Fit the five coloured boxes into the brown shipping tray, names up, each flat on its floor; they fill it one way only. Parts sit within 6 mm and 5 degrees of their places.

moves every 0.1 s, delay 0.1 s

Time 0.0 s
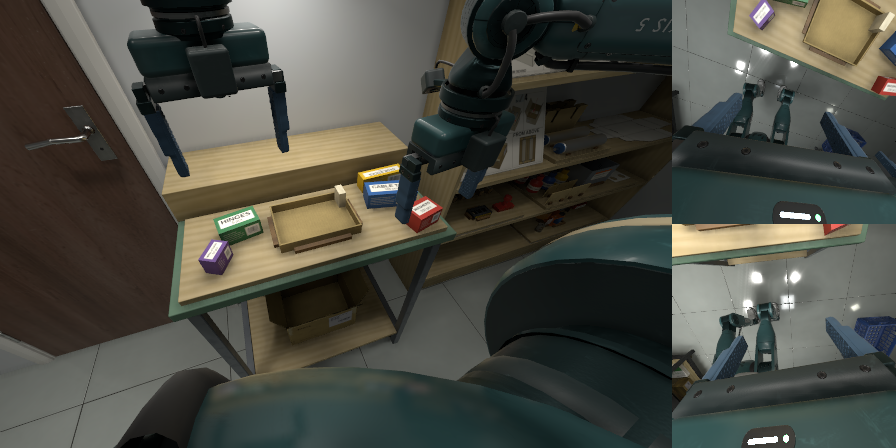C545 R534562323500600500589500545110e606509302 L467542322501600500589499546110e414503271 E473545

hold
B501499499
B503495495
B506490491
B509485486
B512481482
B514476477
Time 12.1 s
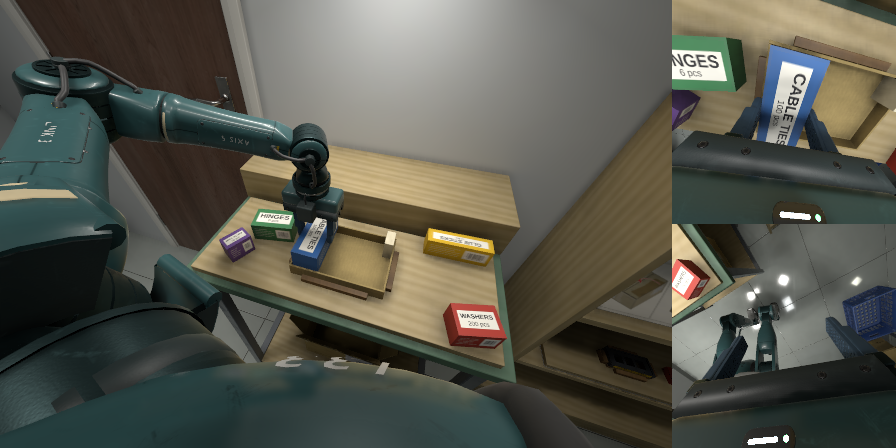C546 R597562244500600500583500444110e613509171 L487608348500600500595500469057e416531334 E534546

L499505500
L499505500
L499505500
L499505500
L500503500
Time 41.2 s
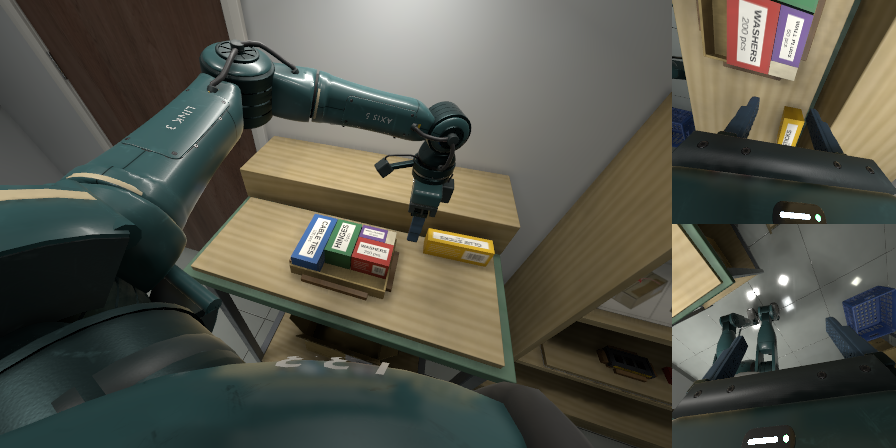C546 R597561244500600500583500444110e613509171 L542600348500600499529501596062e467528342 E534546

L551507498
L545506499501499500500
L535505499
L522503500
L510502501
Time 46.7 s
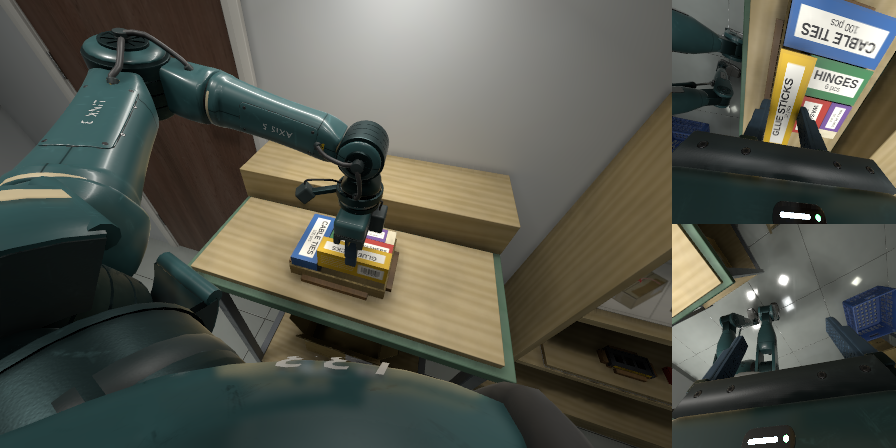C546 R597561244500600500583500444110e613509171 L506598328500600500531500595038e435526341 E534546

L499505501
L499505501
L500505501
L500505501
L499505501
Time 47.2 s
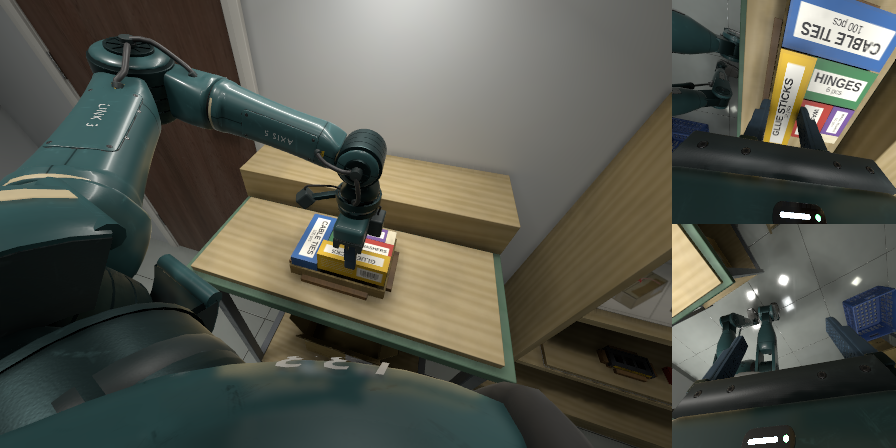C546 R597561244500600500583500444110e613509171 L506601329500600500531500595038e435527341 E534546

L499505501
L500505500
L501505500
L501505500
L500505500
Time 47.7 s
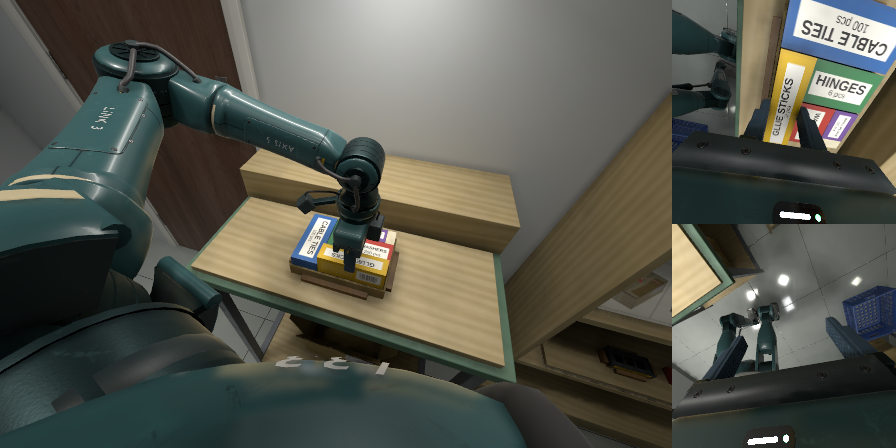C546 R597561244500600500583500444110e613509171 L506604329500600500531500595038e436529342 E534546

L500506499
L500506499
L500504500
L500502500
L500501500
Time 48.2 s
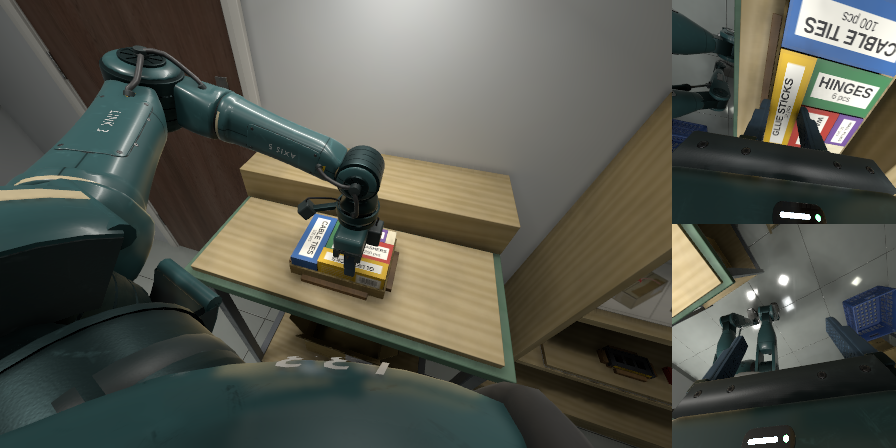C546 R597561244500600500583500444110e613509171 L506607329500600500531500595038e436530342 E534546

hold
hold
L500500500500500500510
hold
hold
hold
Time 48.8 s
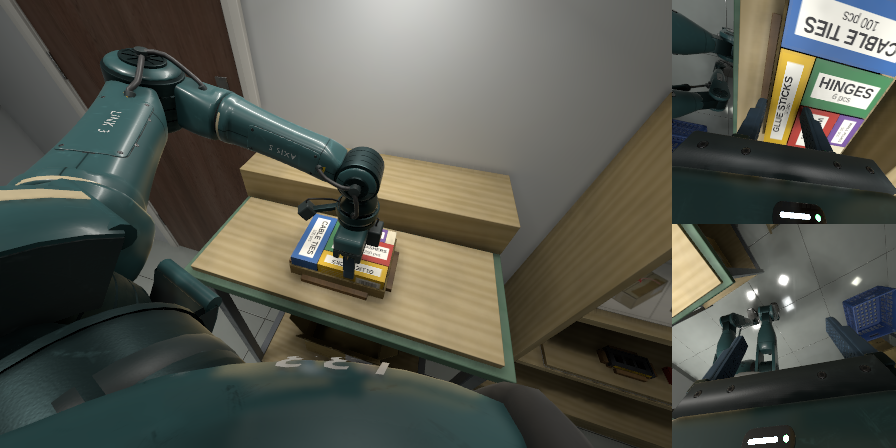C546 R597561244500600500583500444110e613509171 L506608329500600500531500595048e436530342 E534546

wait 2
L500493500
L499484500
L496471502e491485496
L492463504
L480464511
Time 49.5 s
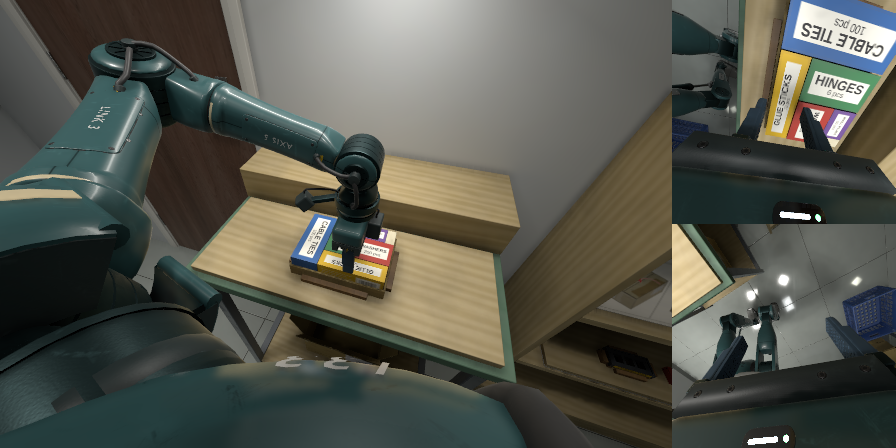C546 R597562244500600500583500444110e613509171 L506601329500600500531500595048e434527341 E534546

L467470517500500500540
L459479522500500500540
L455487524500500500540
L453491525500500501540
L453491526500500501540
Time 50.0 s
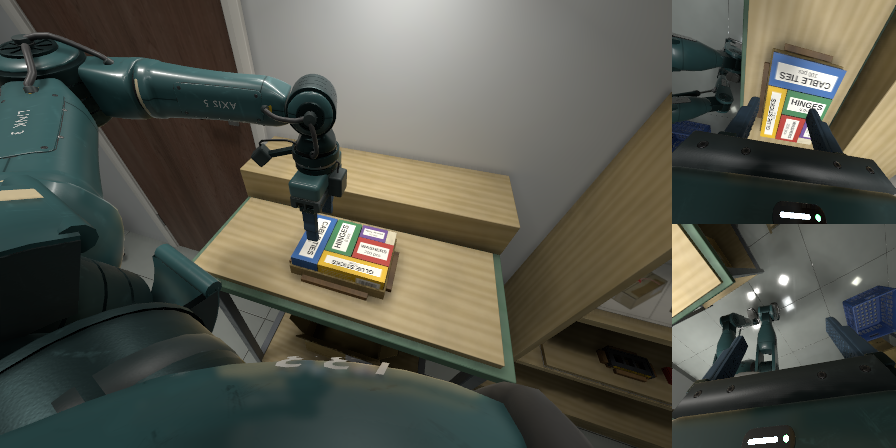C546 R597562244500600500583500444110e613509171 L488587339501600500531500595070e413527332 E534546

L456491524
L461493521
L471495516
L481496511
L491498506
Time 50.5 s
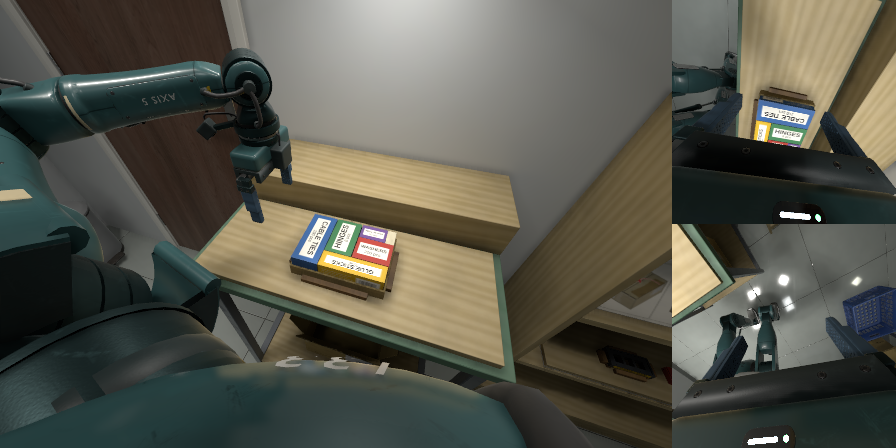C546 R597562244500600500583500444110e613509171 L466582350501600500531500595110e397533320 E534546

hold
hold
hold
hold
hold
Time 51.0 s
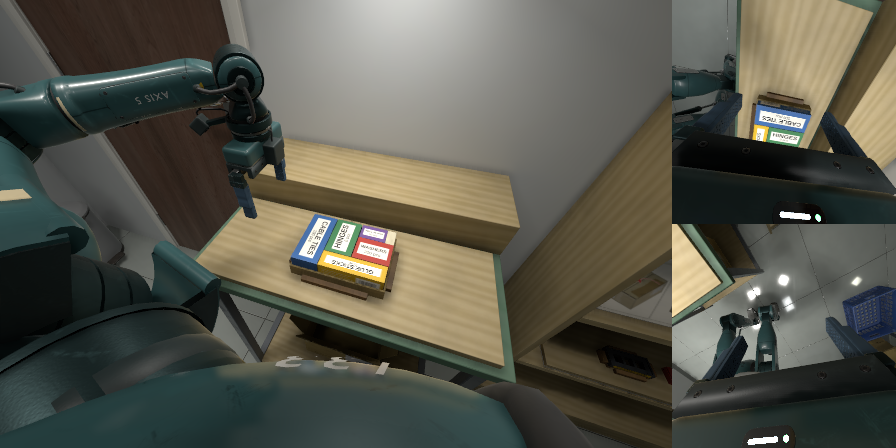C546 R597562244500600500583500444110e613509171 L464582351500600500531500595110e396534319 E534546

hold
hold
hold
hold
hold
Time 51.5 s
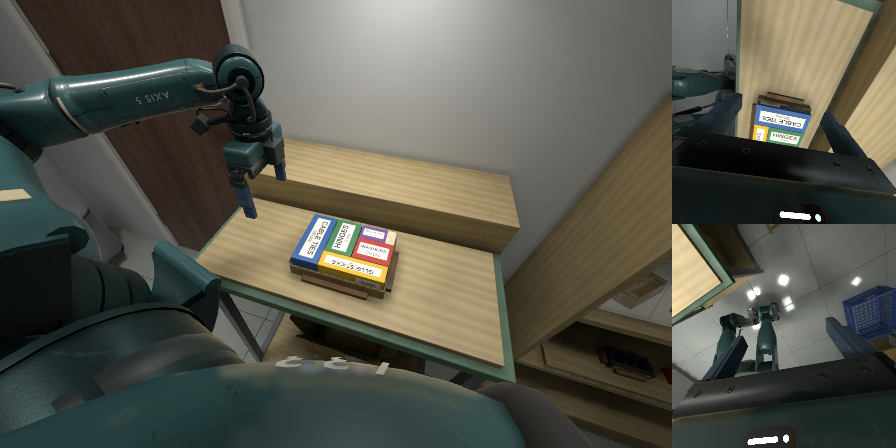C546 R597562244500600500583500444110e613509171 L464582351500600500531500595110e396534319 E534546

done
